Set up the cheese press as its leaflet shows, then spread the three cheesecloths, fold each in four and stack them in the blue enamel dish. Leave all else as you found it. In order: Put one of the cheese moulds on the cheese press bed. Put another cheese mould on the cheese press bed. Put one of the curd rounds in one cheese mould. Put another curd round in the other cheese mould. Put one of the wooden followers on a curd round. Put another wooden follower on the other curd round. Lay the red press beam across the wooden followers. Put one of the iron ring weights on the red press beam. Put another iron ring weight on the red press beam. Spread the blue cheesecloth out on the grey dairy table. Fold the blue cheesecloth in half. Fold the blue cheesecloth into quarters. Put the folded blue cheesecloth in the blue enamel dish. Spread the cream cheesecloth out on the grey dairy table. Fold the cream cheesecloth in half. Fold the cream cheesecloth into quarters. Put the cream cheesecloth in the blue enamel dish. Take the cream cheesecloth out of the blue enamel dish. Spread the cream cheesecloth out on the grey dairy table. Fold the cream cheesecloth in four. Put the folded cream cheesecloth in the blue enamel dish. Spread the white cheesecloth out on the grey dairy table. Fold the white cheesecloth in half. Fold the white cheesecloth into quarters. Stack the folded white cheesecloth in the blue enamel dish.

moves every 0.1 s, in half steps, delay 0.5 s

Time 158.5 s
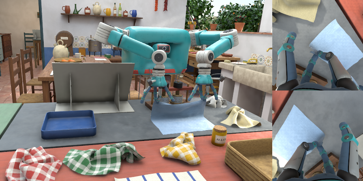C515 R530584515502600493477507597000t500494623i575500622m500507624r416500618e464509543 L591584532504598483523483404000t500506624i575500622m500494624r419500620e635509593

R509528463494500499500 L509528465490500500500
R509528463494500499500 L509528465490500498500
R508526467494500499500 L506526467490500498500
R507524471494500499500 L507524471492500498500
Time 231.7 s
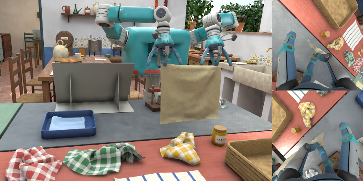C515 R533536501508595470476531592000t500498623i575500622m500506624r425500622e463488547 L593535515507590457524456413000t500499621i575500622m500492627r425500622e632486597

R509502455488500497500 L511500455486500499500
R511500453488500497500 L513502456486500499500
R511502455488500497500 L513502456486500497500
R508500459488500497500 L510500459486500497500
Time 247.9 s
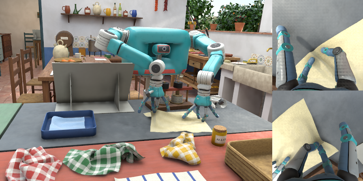C515 R527596517500600500474500596000t500497624i576500622m500505625r425500622e464517543 L587609527500600498520498402021t500518621i591500613m500484620r405500610e618530589

Lt500483489i502500499r506500504
Lt500481487m500524481r506500503
Lt500480486i502500498m500525480r506500503
L500494502t500479485m500526478r506500503
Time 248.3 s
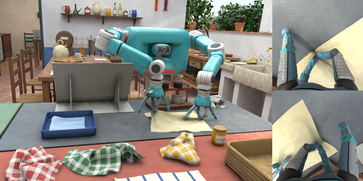C515 R527596517500600500474500596000t500497624i576500622m500505625r425500622e464517543 L587609527500600498520498402000t500507616i584500618m500495615r411500614e618530589

L500486502t500478484m500527477r505500502
L500476502498498500500t500477483m500528476r504500502
L501466502
L501460504498496500500t500477482m500529474
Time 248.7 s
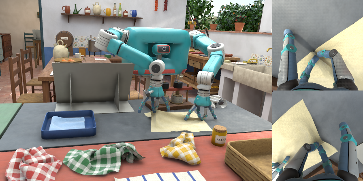C515 R527596517500600500474500596000t500497624i576500622m500505625r425500622e464517543 L587609527500600498520498402000t500508619i584500618m500496616r418500619e618530589

L501462504t500477481m500529473
L501468502500498500500
L500474502500498500500m500530472
L500482502t500477481
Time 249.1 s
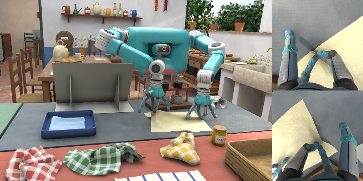C515 R527596517500600500474500596000t500497624i576500622m500505625r425500622e464517543 L587606527500600497521497402000t500507621i581500620m500495618r424500621e620527589

hold
hold
hold
hold
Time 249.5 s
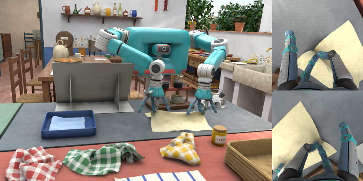C515 R527596517500600500474500596000t500497624i576500622m500505625r425500622e464517543 L587599528500600497523497403000t500507621i580500620m500495619r424500622e623522589

R500484500 L500484502498500500500
R500470498 L500470500
R501456496498502500500 L502456499
R501448494 L502448499498500500500
R504444493498502500500 L500444498
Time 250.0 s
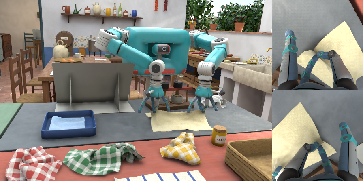C515 R527596517500600500474500596000t500497624i576500622m500505625r425500622e464517543 L587598528500600497523497403000t500507621i580500620m500495619r425500622e623522589

R505444489498502500500 L501444496498500501500
R504448484498504500500 L504444493496500501500
R505448479t500531473 L505446487
R507452473496502499500 L505450481494500499500
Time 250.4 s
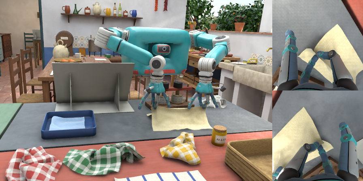C515 R527588516500600500475500597000t500497624i576500622m500505625r425500622e463513543 L588590527501600495523495403000t500507621i580500620m500495619r425500622e625517589

R508456467496500501500 L507452473490500500500
R509462463494500501500 L510456469488500499500
R510464461494500499500 L511462466488500499500
R509468463494500499500 L509466465490500500500
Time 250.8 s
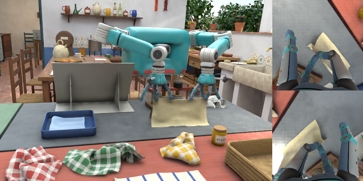C515 R528577512501600498477502597000t500497624i576500622m500505625r425500622e463508543 L589578525500600493523493403000t500507621i580500620m500495619r425500622e626510589

R509472465 L506470468490500500500
R507478473496500499500 L504476476492500498500
R504484483496500499500 L504482484494500499500
R502490492 L501488494
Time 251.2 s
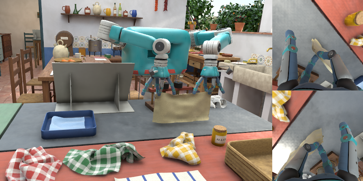C515 R530569504501600495477506597000t500497624i576500622m500505626r425500622e467505543 L591569518501599485523485404000t500507621i580500620m500495619r425500622e625507589

hold
hold
hold
L500498502
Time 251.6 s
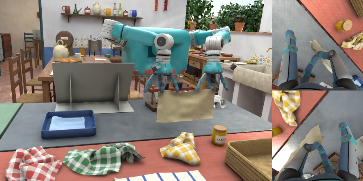C515 R532565498502600492477508597000t500497624i576500622m500505626r425500622e471504543 L592565512501598480523480405000t500507621i580500620m500495619r425500622e622505588

hold
hold
hold
hold
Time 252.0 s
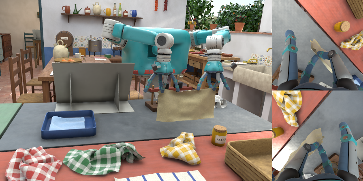C515 R532564498502600492477508597000t500497624i576500622m500505626r425500622e471504543 L592564512501598479523480405000t500507621i580500620m500495619r425500622e622505588

hold
hold
hold
hold
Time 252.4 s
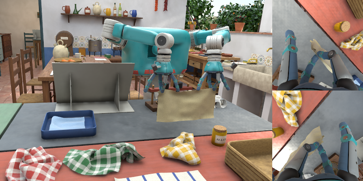C515 R532565498502600492477509597000t500497624i576500622m500505626r425500622e471504543 L592564512501598479523480405000t500507621i580500620m500495619r425500622e622505588

hold
hold
hold
hold
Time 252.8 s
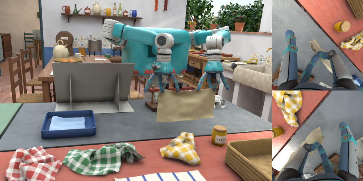C515 R532565498502600492477509597000t500497624i576500622m500505626r425500622e471504543 L592564512501598479523480405000t500507621i580500620m500495619r425500622e622505588

hold
hold
hold
R499506506502500500500 L499506506502500499500
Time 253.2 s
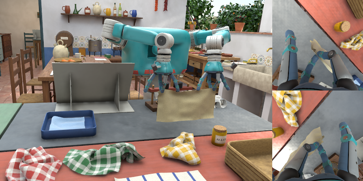C515 R532565498502600492477509597000t500497624i576500622m500505626r425500622e471504543 L592564512501598479523480405000t500507621i580500620m500495619r425500622e622505588

R497518512 L498518510507500498500
R493530519504500501500e494508499 L496530517509500498500
R492534523504500501500 L492534523509498498500
R495534530504500501500 L493534527508498500500
R492534531506500501500 L492534531508500500500
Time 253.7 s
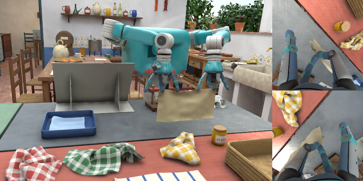C515 R532565498502600492477508597000t500497624i576500622m500505626r425500622e471504543 L592565512501598480523480405000t500507621i581500620m500495619r425500622e622506588

R490532533 L492532531506500501500
R492530533504500501500 L492530533506500501500
R491530535504500501500 L491530535506500501500
R491530535 L491530535506500501500
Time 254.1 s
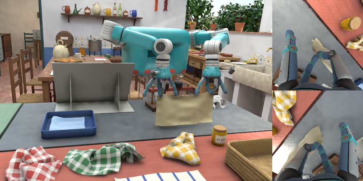C515 R531573503501600495477505597000t500497624i576500622m500505626r425500622e469506543 L591573517503599487524486404000t500507621i581500620m500495619r425500622e621509588

R491530535504500499500 L492530533506500501500
R491530535 L490532533506500501500
R491532535 L490532533504500501500
R491530535 L492530533504500501500e511506505
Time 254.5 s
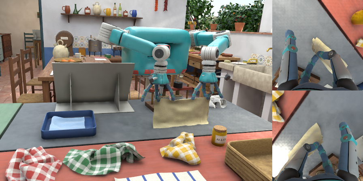C515 R529580509500600498477502597000t500497624i576500622m500505625r425500622e466509543 L589580524502600491524491403000t500507621i581500620m500495619r425500622e625512589

R491530535 L493530535
R491530535 L492532533502500500500
R492532533 L492532533504500501500
R492532533 L490532533
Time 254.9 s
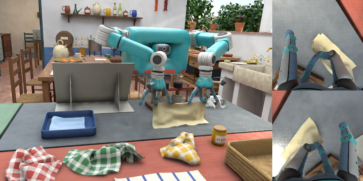C515 R527588516500600500477500597000t500497624i576500622m500505625r425500622e463512543 L587588530501600495524495403000t500507621i581500620m500495619r425500622e627514590

R491530535 L491530535504500501500
R491528537 L491530537
R490526539 L491526537
R490524539 L491524537
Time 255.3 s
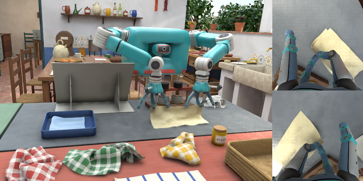C515 R526595524500600500477500597000t500497624i576500622m500505625r425500622e461515543 L586595537501600498524498403000t500507621i581500620m500495619r425500622e630516590

R491520537 L491520537
R491516535e500502500 L491516535502500500500
R493512527 L493512527
R495506519 L495508519
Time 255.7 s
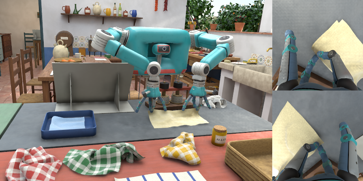C515 R524602531500600500477500597000t500497624i576500622m500505625r425500622e459518543 L584602545500600500524500403000t500507621i581500620m500495619r425500622e631519591

R497502512502500500500 L495502511
hold
R500498502 L500498502
hold
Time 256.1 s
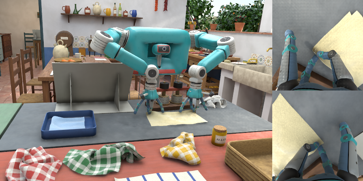C515 R522606538500600500477500597000t500497624i576500622m500505625r425500622e458519543 L582606552500600500524500403000t500507621i581500620m500495619r425500622e633521592

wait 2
Rt500527477i502500499m500461462r498500499 Lt500480484i502500498m500527477r498500499
Rt500510490i510500495m500480482r490500495 Lt500492493i509500494m500513490r491500495
Rt500488499i515500491m500507495r485500492 Lt500507501i514500490m500493502r485500491
Rt500485499i514500491m500518498 Lt500513502i513500491m500485504r485500491
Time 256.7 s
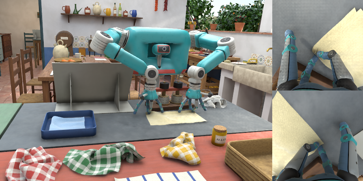C515 R522607539500600501477499597000t500497624i576500622m500505625r425500622e458519544 L582607553500600500524500403000t500507621i581500620m500495619r424500622e633521592

Rt500479501i510500493m500519499r490500492 Lt500514503i507500494m500482505r489500493
Rt500486501i509500493m500516502r494500495 Lt500509502i504500497m500487504r493500495
Rt500494501m500507501r493500494 Lt500503501i504500497m500495502r495500496
Ri503500497m500501500r495500496
Rt500501500m500499500 Lt500499500
Rt500501500
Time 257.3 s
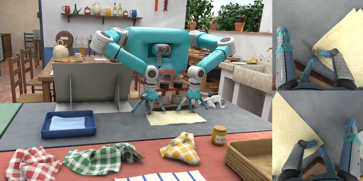C515 R522607539500600501477499597020t500483623i591500613m500517622r410500614e458520544 L582607553500600500524500403019t500518622i592500612m500485622r409500613e633521592

hold
hold
R500476500498498500500 L500478500i502500498
R502454499498494500500 L503458503
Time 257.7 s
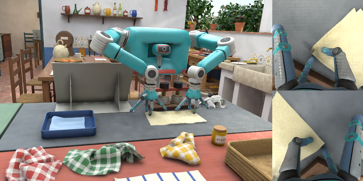C515 R522607539500600501477499597033t500476623i596500609m500523623r404500609e458520544 L582607553500600500524500403028t500521623i595500609m500480624r404500609e633521592

R510442494500488500500 L513440507
R518446492500484500500 L525436514
R522462493500476500500 L546446522500496500500
R520480495500470500500 L563464530500492500500
R518488494500468500500 L570474534500492500500
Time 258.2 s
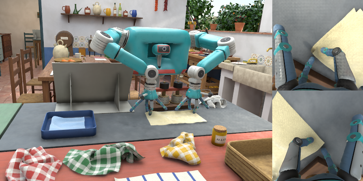C515 R522604539500600500476500597032t500477623i596500608m500523623r404500608e457517544 L582604553500600500524500403027t500520623i595500610m500480624r404500609e634518592

R520490493500468500500 L570478536500492500500e557472543
R524492494500468500500 L570478536500492500500
R524492494500468500500 L570478536500494500500
R524492494500468500500 L571480538500494500500
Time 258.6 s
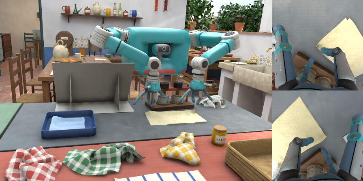C515 R526595537500600500462500592032t500477623i596500608m500523623r404500608e460513543 L590593556500600500526500403027t500520623i595500610m500480624r404500609e644510597

R524492494500468500500 L568482541502492500500
R524494494500468500500 L565484547502492500500
R524496494498468500500 L564486551502492500500
R526496496499468498500 L561488554502492500500
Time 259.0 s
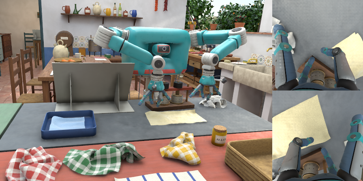C515 R531593535500600500441500581032t500477623i596500608m500523623r404500608e464513543 L605588563500600499531500405027t500520623i595500610m500480624r404500609e657505608

R524496496500468498500 L558490557504494501500
R523498497500468500500 L553492560506494501500e528484562
R523498497500468500500 L550494564505492503500
R523500497500468500500 L548494565505492503500
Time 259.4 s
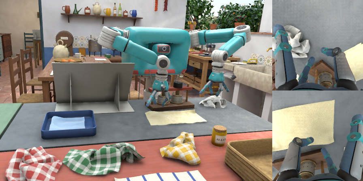C515 R536593534500600501423499564032t500477623i596500608m500523623r404500608e469514542 L619585572499600500536500407027t500520623i595500610m500480624r404500609e667502621

R521500499500468500500 L547496567506494501500
R523502499500468500500 L545498567506492501500
R521504499498468500500 L543500568505492503500
R522504501498468500500 L538506571505492503500
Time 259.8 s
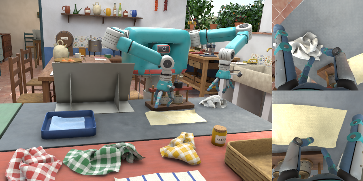C515 R541593533500600500410500544032t500477623i596500608m500523623r404500608e474515542 L632584585498600503541503409027t500520623i595500610m500480624r404500609e675499636

R522504501500468500500 L531510576505494503500
R522504501500468498500 L520518577503496505500
R521504499500468498500 L509524574501496504500
R521504499500470500500 L498528567501496502500
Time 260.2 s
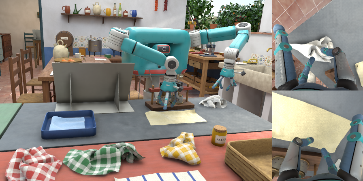C515 R546593532500600501402500521032t500477623i596500608m500523623r404500608e479517543 L642584599496600506546508412027t500520623i595500610m500480624r404500609e679498652

R518504500500474500500 L494528558501496502500
R514502501500480500500 L493522546
R508500500500486500500 L494514533500498502500
R504498501 L496506517
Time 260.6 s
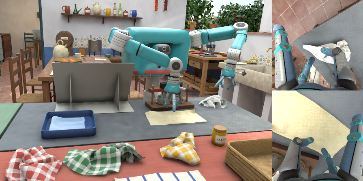C515 R551595532500600500400500496032t500477623i596500608m500523623r404500608e484519543 L648587614492599509550511414027t500520623i595500610m500480624r404500609e680498667

hold
L500498502
hold
R500500502
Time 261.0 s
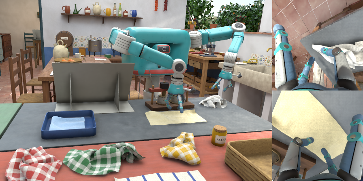C515 R555596532500600501402500479032t500477623i596500608m500523623r404500608e487520544 L647593626490599509551513415027t500520623i595500610m500480624r404500609e679498674

R500508500
R502518499498502500500
R502528499498504500500
R502534499500506500500 L500498500
R502534500
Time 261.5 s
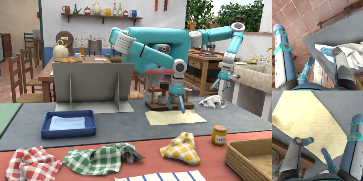C515 R555596532500600501403500477032t500477623i596500608m500523623r404500608e488520544 L646594627490599509552513415027t500520623i595500610m500480624r404500609e679498674

R500530500
R500524502
R500516502
R500508502
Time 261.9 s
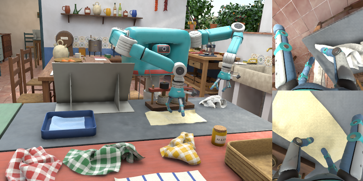C515 R556602531500600500402500480032t500477623i596500608m500523623r404500608e489524545 L646594627490599509552513415027t500520623i595500610m500480624r404500609e679498674

hold
hold
Rt500505500m500496500
hold
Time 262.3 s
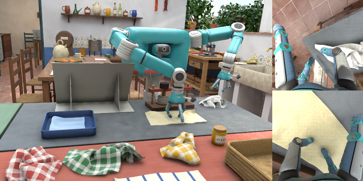C515 R556608531500600500402500480032t500477623i596500608m500523623r404500608e490527545 L646594627490599509552513415027t500520623i595500610m500480624r404500609e679498674

Rt500505500m500496500
Rt500505500m500495500
Rt500505500
Rt500505500m500495500
Rt500505500m500495500
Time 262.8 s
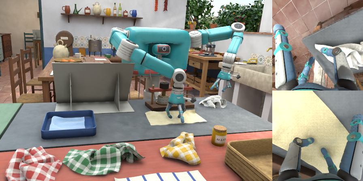C515 R556608531500600500402500480026t500481623i596500608m500520623r404500608e490527545 L646594627490599509552513415027t500520623i595500610m500480624r404500609e679498674

Rt500505500m500495500
Rt500505500m500495500
Rt500505500m500495500
Rt500505500m500495500
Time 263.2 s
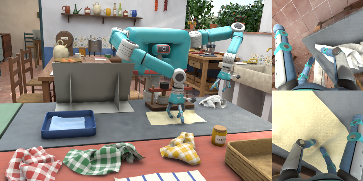C515 R556608531500600500402500480017t500486623i596500608m500517623r404500608e490527545 L646594627490599509552513415027t500520623i595500610m500480624r404500609e679498674

Rt500505500m500495500
Rt500505500m500495500
Rt500505500m500494500
Rt500505499m500498499
